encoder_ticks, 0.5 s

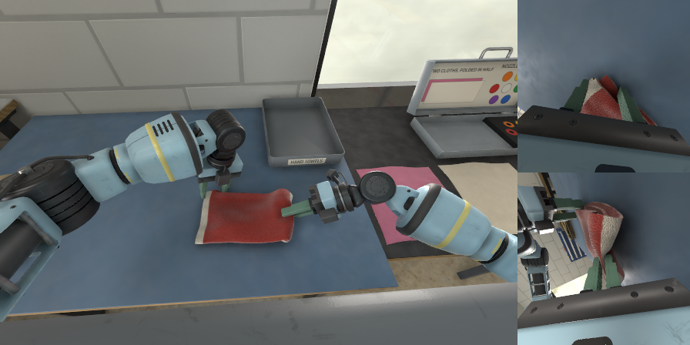R joints 56 49 -53 108 110 -48 -158, 419 -94 847, -1 90 -44, 1 -44 -90, 8. L joints 94 14 -83 78 69 -105 -96, 511 99 827, -11 27 -96, 35 -89 -29, 52. Torso joints 425. Base. Head -4 52. Camera 179 -5 1327, 62 -4 -79, -7 -100 0
2681,2610,1440,3274,3297,1498,253,8,3120,2209,1108,2935,2829,858,956,52,425,0,0,2048,2004,2638

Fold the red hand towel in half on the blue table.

2665,2624,1445,3284,3292,1520,258,4,3120,2208,1106,2934,2827,858,956,52,425,0,0,2048,2003,2636
